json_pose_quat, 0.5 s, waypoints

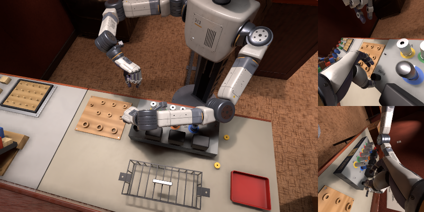R 539 -97 206, 40 32 -86, -51 86 9, 12, tips 15 27 125, 15 66 125, 7 43 74, -10 41 66, -21 39 59. L 645 11 116, 11 -4 -99, 6 100 -3, 48, tips 3 -10 124, 23 -73 125, 7 -73 125, -10 -40 66, -22 -39 60. Base. Camera 775 334 854, -32 -35 -88, -69 73 -4
{"right": {"position": [0.539, -0.097, 0.206], "rotation": [0.245, -0.244, 0.932, 0.110], "gripper": 0.012, "thumb": [0.015, 0.027, 0.125], "index": [0.015, 0.066, 0.125], "middle": [0.007, 0.043, 0.074], "ring": [-0.010, 0.041, 0.066], "little": [-0.021, 0.039, 0.059]}, "left": {"position": [0.645, 0.011, 0.116], "rotation": [0.056, 0.029, 0.998, -0.019], "gripper": 0.048, "thumb": [0.003, -0.010, 0.124], "index": [0.023, -0.073, 0.125], "middle": [0.007, -0.073, 0.125], "ring": [-0.010, -0.040, 0.066], "little": [-0.022, -0.039, 0.060]}, "base": [0.000, 0.000, 0.000]}

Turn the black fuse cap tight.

{"right": {"position": [0.538, -0.097, 0.206], "ring": [-0.010, 0.041, 0.065], "little": [-0.021, 0.039, 0.060]}, "left": {"position": [0.660, 0.022, 0.112], "rotation": [0.014, -0.286, 0.958, -0.005], "gripper": 0.037, "thumb": [0.014, -0.020, 0.125], "little": [-0.022, -0.039, 0.059]}}
